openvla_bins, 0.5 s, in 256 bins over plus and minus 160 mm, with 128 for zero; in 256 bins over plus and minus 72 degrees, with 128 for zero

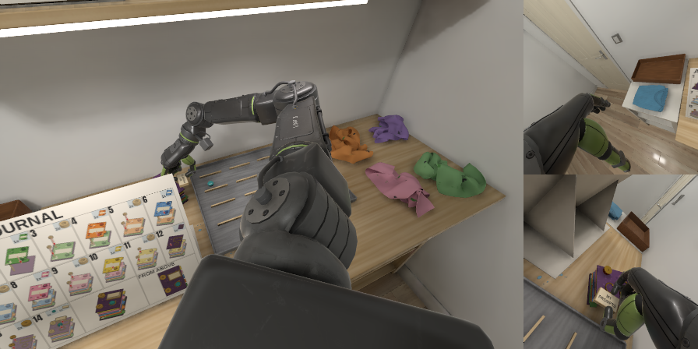R -257 14 742, 0 71 71, -90 32 -31, 13, tips 17 27 107, 17 66 108, 7 45 63, -11 42 56, -22 42 51. L -517 192 -54, 0 71 70, 97 18 -18, 96, tips 15 12 123, 21 -106 124, 4 -106 125, -13 -107 122, -28 -104 102. Base. Head -75 45. Camera 623, 0 -71 -70

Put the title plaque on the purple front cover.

98 124 134 129 169 169 0 128 128 128 128 128 128 128 128 128 128 128 128 128 128 128 128 128 128 128 128 128 255 128 128 128 128 128 128 128 128 128 128 128 128 128 128 128 128 128 128 128 128
